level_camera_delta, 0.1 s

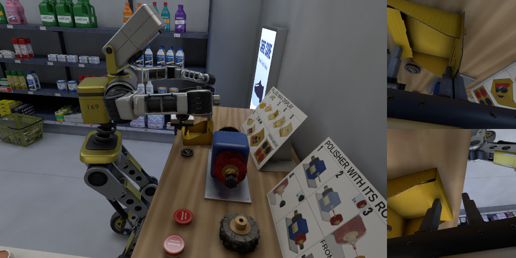R -45 547 1060, -8 93 37, -99 -3 -12, 39. L 105 489 1124, 6 87 -49, 99 -1 11, 1. Base. Camera 600, 2 44 90, 100 -4 0

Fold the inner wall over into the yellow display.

R509520500505501500501 L499502499500501501499 B500500500
